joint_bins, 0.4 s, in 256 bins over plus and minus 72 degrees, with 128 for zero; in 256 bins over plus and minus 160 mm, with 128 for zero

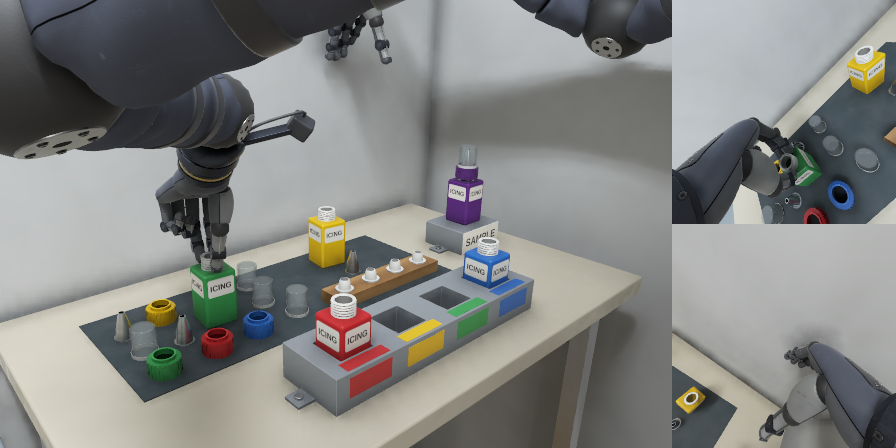R joints 64 26 -41 83 36 -89 32, 681 -190 314, 0 0 -100, 100 0 0, 96, tips 15 -12 123, 21 106 124, 4 106 125, -13 107 122, -28 104 102. L joints 61 39 -84 90 40 -50 50, 605 149 90, 0 0 -100, -97 26 0, 22, tips 15 -26 124, 24 -64 125, 6 -64 125, -10 -40 66, -21 -39 60. Torso joints 828. Camera 20 504 374, 67 -66 -34, -70 -72 0

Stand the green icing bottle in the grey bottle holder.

128 128 128 128 128 128 128 255 128 128 128 128 128 128 128 128 128 128 128 128 128 128 128 132 130 131 140 129 118 131 13 129 124 127 127 131 128 127 130 128 128 128 125 129 127 125 128
